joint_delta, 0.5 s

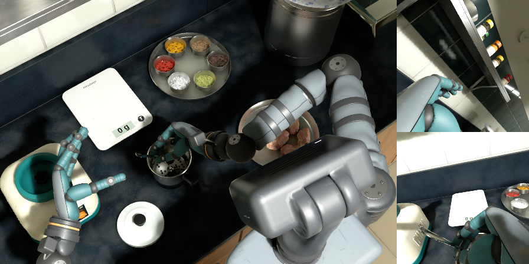R joints 91 38 -112 128 17 -59 152, 443 24 996, 20 70 -68, 96 -29 -2, 2, tips 15 37 125, 24 53 126, 6 55 125, -10 42 58, -21 41 52. L joints 8 21 23 118 103 -59 35, 424 161 1180, 8 -99 14, -97 -11 -23, 96, tips 15 12 123, 21 -106 124, 4 -106 125, -13 -107 122, -28 -104 102. Torso joints 763. Camera -75 298 2132, 39 -29 -87, -58 -81 1

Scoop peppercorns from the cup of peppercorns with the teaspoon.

R218641660493201665609498t502508498i499494498m500497499r500499500l501499501 L497497500498501499493500 T502
